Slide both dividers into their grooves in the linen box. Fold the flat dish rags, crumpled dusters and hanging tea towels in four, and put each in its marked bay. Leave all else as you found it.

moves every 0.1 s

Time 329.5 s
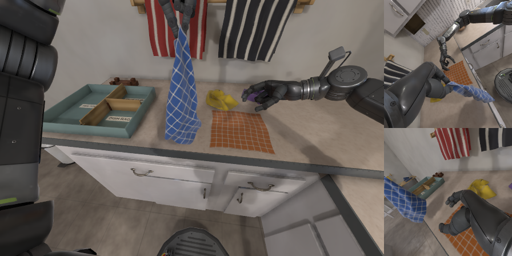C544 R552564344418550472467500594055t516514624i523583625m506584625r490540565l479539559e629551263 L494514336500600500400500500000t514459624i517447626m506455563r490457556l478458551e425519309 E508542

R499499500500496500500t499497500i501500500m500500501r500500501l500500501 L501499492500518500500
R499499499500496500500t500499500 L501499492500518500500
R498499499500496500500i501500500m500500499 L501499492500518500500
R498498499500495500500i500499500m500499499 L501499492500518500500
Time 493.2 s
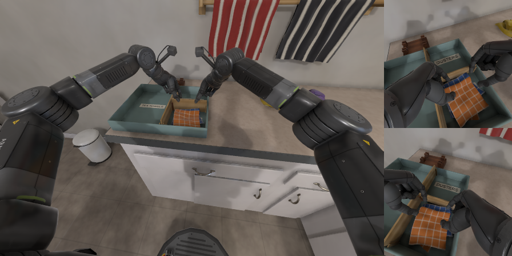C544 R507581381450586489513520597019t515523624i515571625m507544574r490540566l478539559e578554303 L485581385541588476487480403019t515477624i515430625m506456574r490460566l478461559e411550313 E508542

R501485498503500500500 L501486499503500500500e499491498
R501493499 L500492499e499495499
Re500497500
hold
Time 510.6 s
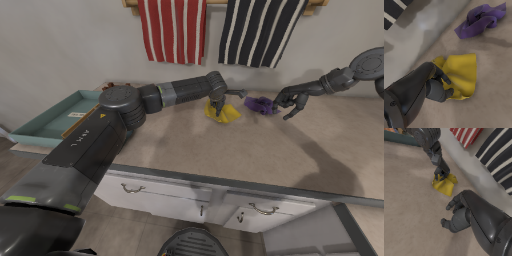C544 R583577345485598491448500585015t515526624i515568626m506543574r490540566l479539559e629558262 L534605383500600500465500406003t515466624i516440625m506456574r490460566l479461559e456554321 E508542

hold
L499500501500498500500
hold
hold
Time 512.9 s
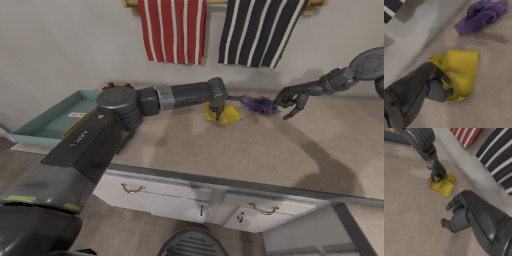C544 R583577345485598491448500585015t515526624i515568626m506543574r490540566l479539559e629558262 L533608377500600500469500405003t515466624i516440625m506456574r490460566l479461559e453555321 E508542

L492501470
L492501469
L492501469500500500500t501504501
L492501470
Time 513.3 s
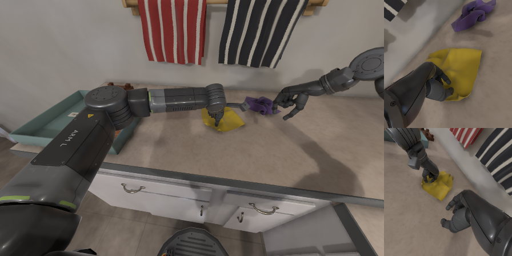C544 R583577345485598491448500585015t515526624i515568626m506543574r490540566l479539559e629558262 L531608366500600501469501405001t515464624i516440625m506456574r490460566l479461559e446554322 E508542

L492501470
L492501469t500505501
L492501469
L492501469t500505501
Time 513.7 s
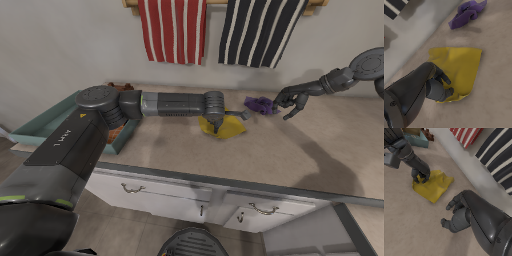C544 R583577346485598491448500585015t515526624i515568626m506543574r490540566l479539559e629558263 L528608354500600501469501405003t515466624i516440625m506456574r490460566l479461559e441554322 E508542

L492501470t500505501
L492501469
L491501469t500505501
L491501469
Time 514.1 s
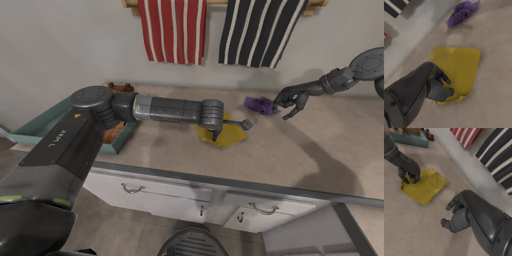C544 R583577346485598491448500585015t515526624i515568626m506543574r490540566l479539559e629558263 L525607343500600501469501405004t515467624i516440625m506456574r490460566l479461559e438554322 E508542

L491501470
L492501471t501504501
L493501474
L494501479
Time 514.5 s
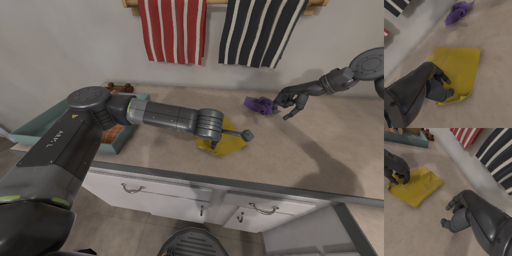C544 R583577346485598491448500585015t515526624i515568626m506543574r490540566l479539559e629558263 L523607333500600501469501405005t515468625i516440625m506456574r490460566l479461559e436554321 E508542

L495501484t501503500
hold
Lt500502500
hold
Lt500497499i501504499r500500499
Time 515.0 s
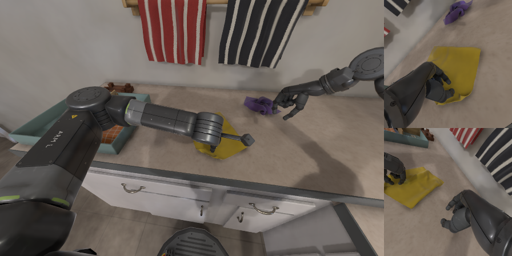C544 R583577346485598491448500585015t515526624i515568626m506543574r490540566l479539559e629558263 L522608330500600500469500405005t515468624i516440625m506456574r490460566l479461559e436554321 E508542

Rt500499500i500501500 Lt500493498i501507498m500500498r500500498l500500498
L499497499t500494499i501505499l500500499
R498499500 L499491499t500499500i500499500m500500499r500499500
R497499502t500497500i500502500 L498483500500499500500t500505501i499493501m500500501r500500501l500500501
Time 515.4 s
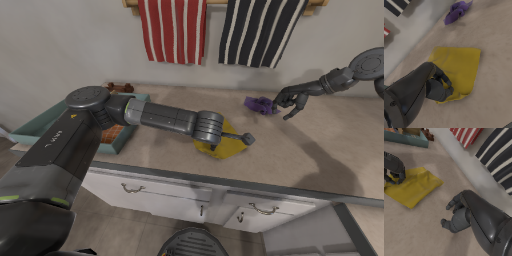C544 R583577346485598491448500585016t515525624i515569626m506544574r490540566l479539559e629558263 L522606330500600500469500405000t515463623i517444624m506456573r490460565l479461558e436554321 E508542

R495500504t500499500i500501500 L496478502t500505501m500500502
R492501506500501500500t500496500i500504500 L493476504500498500500t500507501i499492501l500500501
R489502509500502500500 L491478505500497500500t500503501i499497501
R483504513500503500500 L487480509500495498500t500506500i499494500e489489497
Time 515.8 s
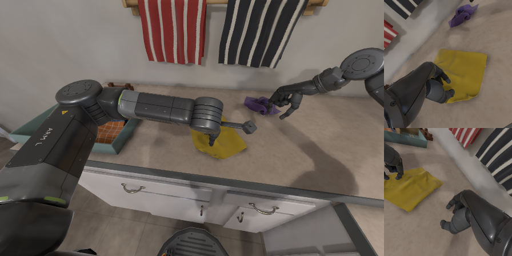C544 R580578349485598491449500586021t515522624i516572626m506544574r490540566l479539559e627558265 L520598332500600500472500404009t515470624i515437625m506456575r490460566l479461559e434550321 E508542

R478506518500503500500 L482484515500493497500t500501500i500499500e483491496
R471509524500503501500 L476485522499491494500t500505500i500495500
R465510528499504502500 L471486527499489493500t500501500i500498500
R461512531499505502500 L469488531499488492500t500506500i500494500
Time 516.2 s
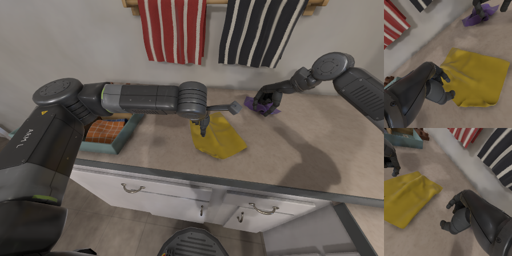C544 R569582359482598490453500588022t515521624i516573626m506544574r490540566l479539559e622559274 L511592341508600499484501401014t515473624i516433625m506456575r490460566l479461559e425548319 E508542

R460512532499505502500 L470491532499487492500t500501500i500499500
R461513531500505502500 L475494531499487492500t500505500i499495500
R464513529500504502500e472501527 L480497528499488493500
R466514527500504501500 L484501526500489494500
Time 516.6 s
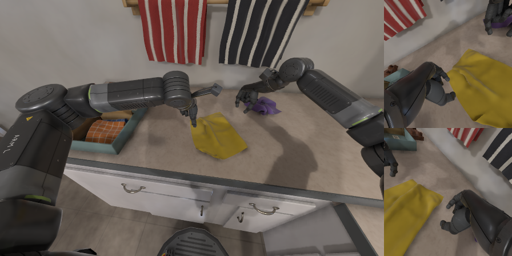C544 R555588371479597490458500591022t515521624i516573626m506544574r490540566l479539559e611561285 L503590353518598500501500400021t515478624i515428625m506456575r490460566l479461559e416550316 E508542

R468514526500503501500 L487505525500489495500i500499500
R469515525500503501500 L490508524500489496500
R470514523500503501500 L492510523500489497500e501506501
R475512519 L495511519501491498500e504504502
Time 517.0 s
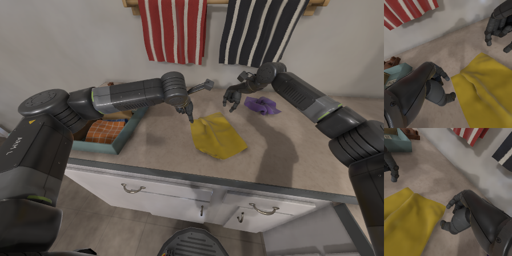C544 R543594380478597490462501592022t515521624i516573626m506544574r490540566l479539559e600562294 L499594363523597502515499401022t515479624i515428625m506456575r490460566l479461559e415553315 E508542

R481509514 L497510514501493498500
R489505508501501500500 L499506507501496499500
R495501503
L500499499
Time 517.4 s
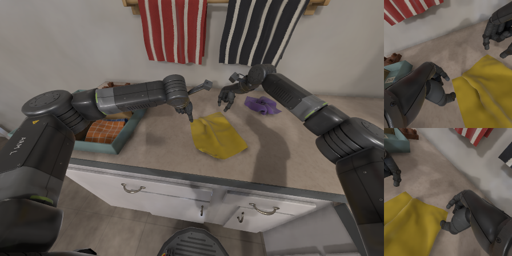C544 R539596384478597491463500593022t515521624i516573626m506544574r490540566l479539559e594562297 L498596366524597504520500402022t515479624i515428625m506456575r490460566l479461559e416554316 E508542

hold
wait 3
R502498499 L501499499
R502498498 L502499499
hold
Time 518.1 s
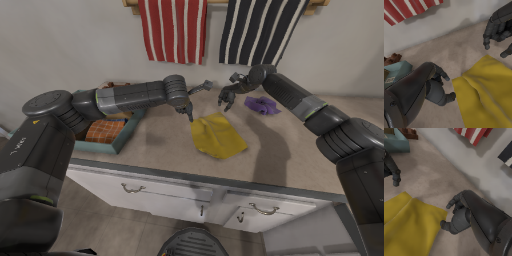C544 R539596384478597491463500593022t515521624i516573626m506544574r490540566l479539559e594562297 L499596366524597504520500402022t515479624i515428625m506456575r490460566l479461559e416554316 E508542

hold
hold
R499502499 L501501499
R499506499 L502505500500501500500
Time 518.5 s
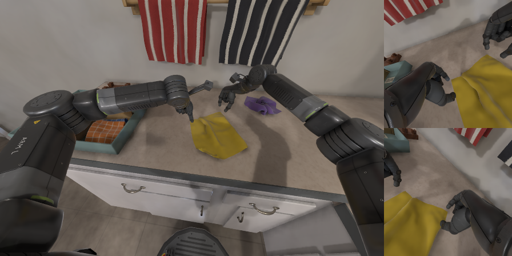C544 R539596384478597491463500593022t515521624i516573626m506544574r490540566l479539559e594563297 L499597366524597504520500402022t515479624i515428625m506456575r490460566l479461559e416554316 E508542

R498511498 L504510502500503500500
R498514498 L505513503500504500500
R498516498 L506514504500504500500
R498515499 L506514503500504500500
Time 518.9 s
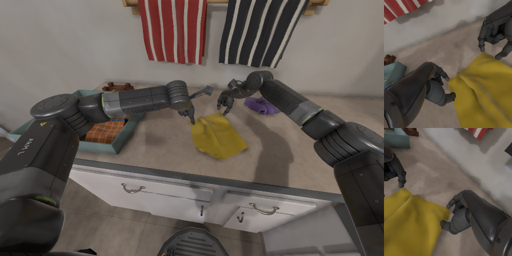C544 R538602383478597491463500593022t515521624i516573626m506544574r490540566l479539559e594565296 L501602367524597503515499401022t515479624i515428625m506456575r490460566l479461559e417557316 E508542

R498512498 L504512502499503500500
R499508498 L502508502500502499500
R499504498 L501503501
R500501499 L500501500500501500500
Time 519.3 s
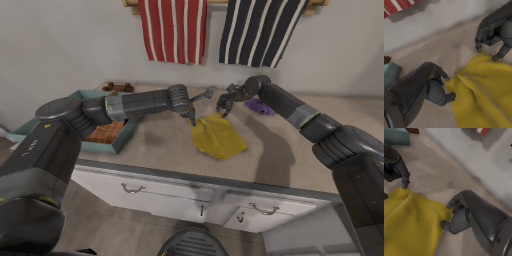C544 R538605383478597491463500593022t515521624i516573626m506544574r490540566l479539559e594568296 L502605368525597502512499401022t515479624i515428625m506456575r490460566l479461559e418559316 E508542

hold
L500499499
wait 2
L500499499
R499500499 L500501499
R499502498 L501502499
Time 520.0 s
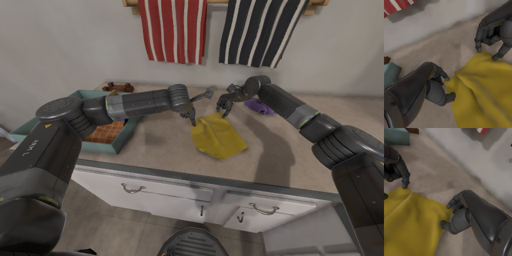C544 R538605383478597491463500593022t515521624i516573626m506544574r490540566l479539559e594568296 L502605368524597501512498401022t515479624i515428625m506456575r490460566l479461559e418559317 E508542

R499503498 L501503499
R499503498 L501503499
R499503499 L501503498
R499503499 L501502498
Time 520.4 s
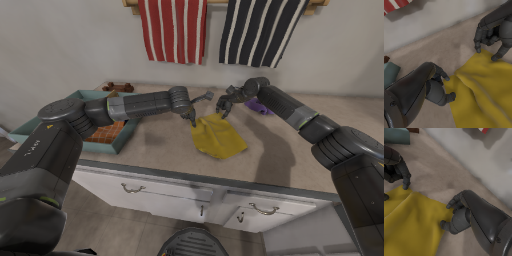C544 R537607383477597491463500593022t515521624i516573626m506544574r490540566l479539559e594569296 L503607368524597501512498401022t515479624i515428625m506456575r490460566l479461559e418560317 E508542

R499503498 L501502499
R499503498 L501502499
Ri499500500 L501503499
R500503499 L501504499500500500500
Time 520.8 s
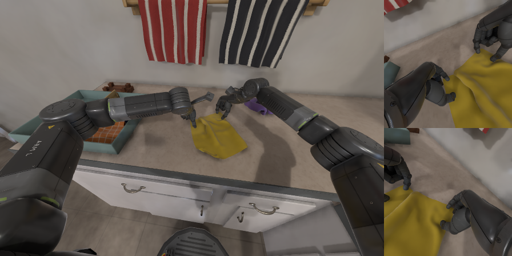C544 R537607383477597491463500593022t515521624i515573625m506544574r490540566l479539559e594569297 L503608369524597502512499401021t515479624i515428625m506456575r490460566l479461559e419561317 E508542

hold
R500504499 L500503499
hold
Ri500499500 Li499499500
Rt501500501
Li499499501
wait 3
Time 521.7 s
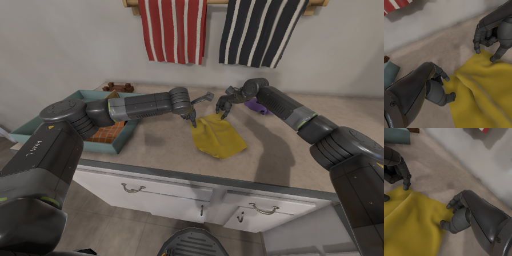C544 R537607384477597491463500593022t515521625i515572625m506544574r490540566l479539559e594569297 L503607369524597502512499401021t515479624i515428626m506456574r490460566l479461559e419561317 E508542

R500503499499500499500 Lt500500501i500498500
L500503499
Ri499500500 L500503499500500500500
Rt500502500i500498500 Lt500499500i500501500
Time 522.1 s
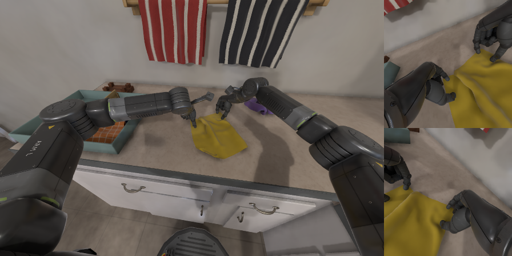C544 R537607384478597490463501593022t515521625i515572625m506544574r490540566l479539559e593569297 L503607369525597502512499401022t515479625i515427626m506456574r490460566l479461559e419561317 E508542

Rt500507499i500495499m500500499 Lt500494499i500506499m500500499
Rt500513497i501490498m500500497r500500497l500500498 Lt501489498i501511498m500500497r500500497l500500497
Rt500515496i501487497 L500502499t501489498i501511498l501500497
R500503499t500512497i501489498m500500497r500500497l501500497 Lt500489498i501509498m500500497
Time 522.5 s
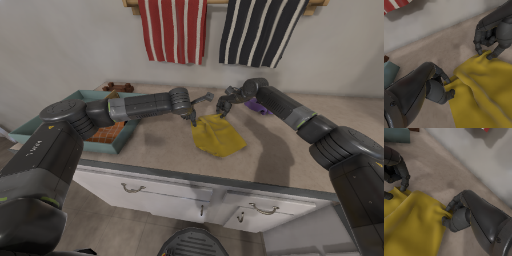C544 R537608383478597490463501593004t516534622i516561623m506543571r490540563l479539558e593569297 L503608369525597502512499401007t516469623i516438624m506456572r490460563l479461557e419561317 E508542

Rt501512497i502488497m500500497r500500497 L500502499t500488497i501511497m500500497r500500497l501499498
R500502498t501506499i501494499m500500497r500500497l501501498 Lt500493498i501506498m500500497l500500498
Rt500502500i500498500m500500497r500500497l501500498 Lt499498500i500501500m500500497r500500497l500500498
R500502498t499498501i499501501m500500497r500500497l500500498 L500501499t499502501i499498501m500500497r500500497l500500498
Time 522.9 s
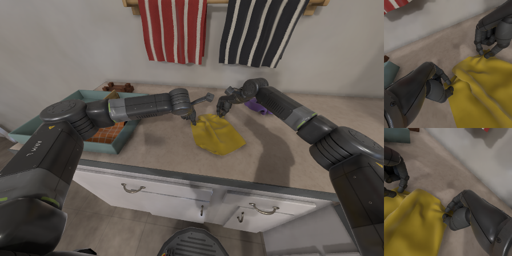C544 R537608383478597490463501593000t517539621i517557623m506543568r490540561l479540555e594569297 L503608368524597502512499401000t516462622i517443622m506456568r491460561l479460555e419561317 E508542

R500503498t499497502i499502501m500500497l500500498 L500502499t499504502i499496502m500500497r500499498l500499498
Rt499496502i499503502m500501498r500501498 Lt499505502
Rm500501500r500502500l500501500 L500503499m500500501r499498501l500500501
Rm500500501 Li499498501r499499501
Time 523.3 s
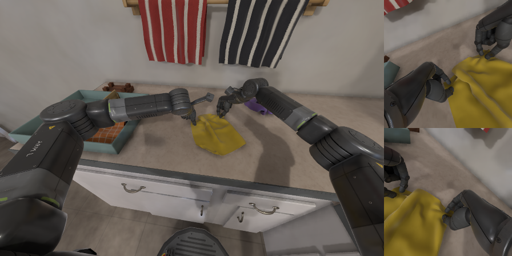C544 R537608383478597491463500593000t516537623i516558624m506544566r490541559l479540553e594569297 L503608369525597503512500401000t516464623i516441624m506456566r490459559l479460554e419561317 E508542

Rt499496501i499504501m500500502r500500502l500500501 Lt499505501i499497501m500500502r500500502
Rt499493501i499506501m500498504l501498503 Lt499507501i499495501m500500502r500502503l500500502
Rt499492501i499508501m500498505r500499507l501498504 Lt499508502i499494502m500502504r500502504
Rt499492502l501498503 Lt499508502m500502504
Rt499492502i499508502m500500502l500500502 Lt498508502i499493502m500501504r500500502l500500502
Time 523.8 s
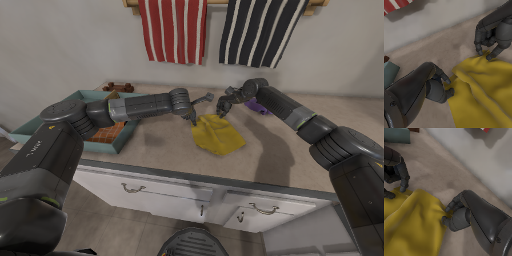C544 R537608384478597491463500593004t516532623i516561624m506542571r491540565l479538557e594569297 L503608369525597503512500401004t516468623i516439625m506458570r490461563l478460556e419561317 E508542

Rt498497501i499503501m500502503l500501502 L500504499t498503501i499497501m500498504r500499503l501501504
Rt499504499i500497499r500500499l500501501 L500504499t498503501m500499502r500500502l500500502
Rt500512497i501490497m500501499r500500497l500501499 L500503499i499498501m500499501r500499502l500500501
R501504499t500515496i502487496m500500497l501500497 Li499497501m500499501l500500501
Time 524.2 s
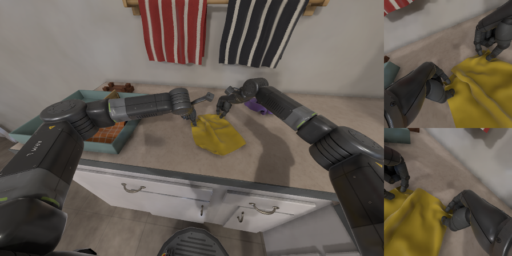C544 R537608384478597490463501593002t516535623i516560624m506544573r491540565l479539559e593569297 L503607369525597503512500401006t516469624i515438625m506457573r490460566l478460559e419561318 E508542

Rt500515495i502487496r500500497 Lt499500500i500500501
Rt500512496i502488496m500500497r500500497l501500498 Lt500494499i501506498m500499500r500500499l501501500
Rt500512495i502487495m500500497l500500498 Lt500487497i502513496m500500497r500500497l500500497
R500503498m500500497r499500497l500500498 L499503498t501485496i503515495l501500497
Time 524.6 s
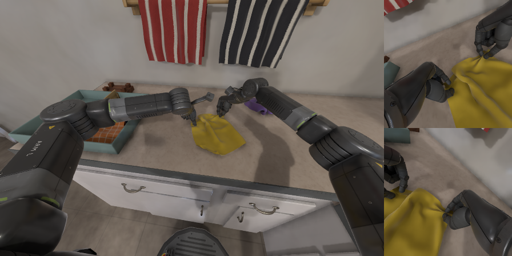C544 R537608384478597490463501593000t517541622i516556623m507544569r491540561l479539555e594569297 L503608369525597503512500401000t516464623i516444624m506456573r490460565l479461559e419561317 E508542

Rt500513495i502487495m500500497r499500497l500500498 Lt500487496i502511496m500500497r500500497
Rm500500497l500501498 Lt501485494i503514494m500500497r500500497l501499498
Ri502486495m500500497r500501497l500501498 L500503499t501484494i502514494m500500497l501500498
Rm500500497l500501498 Li502515494m500500497r500500497l500500498
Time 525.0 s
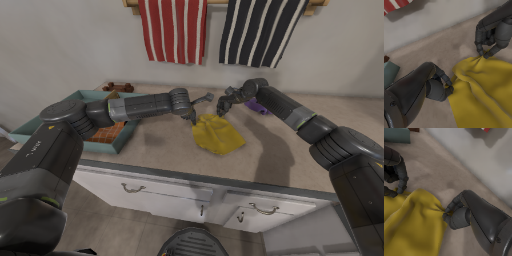C544 R537608383478597490463501593000t517541622i516556623m507544565r490540558l479540553e594569297 L503608369525597503512500401000t516461623i518446623m506456569r490460562l479460556e419561317 E508542

Rt500513495m500501498 Lm500500497r500500497l500500498
Rt500514495i503486494r500501499l500501499 Lt501484494m500500497l500500498
Rm500501499 Li501515493m500500497r500499497l500499498
R501504499i503485494r500501499l500501499 Lt501483493i501516493m500500497l500499498
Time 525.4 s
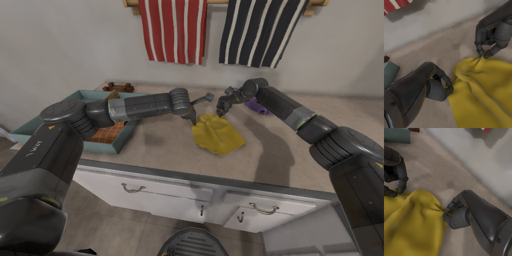C544 R537608383478597491463501593000t518541622i517556624m507545563r490541557l478541551e594569297 L503608369525597503512500401000t516461623i518447624m507456566r490460559l479460553e419561317 E508542

Rr500501499
Rt499514494 Lm500499498r499499499l500499499
R500504498r499501499 L500503499l500499499
Lt502482493r500499499
Lr500499499
Rr500501500
Lr500499499
hold
R501501498 L500500499
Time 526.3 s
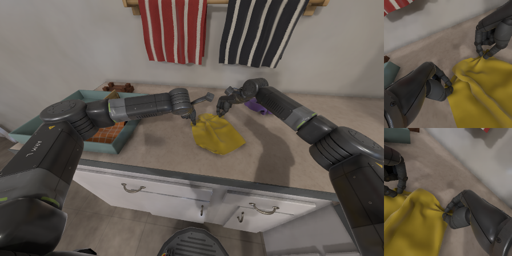C544 R537608383478597491463500593000t518541622i518556624m507545563r490543556l478542551e594569297 L503608369525597503512500401000t515461623i517447624m507455563r490457556l478458551e419561317 E508542

R502495497499501500500 L499494498500500501500i503516493
R504487495 L498486497
R505477493500502499500 L497477496500501501500
R505469490501503499500t500515494 L497470494500501501500
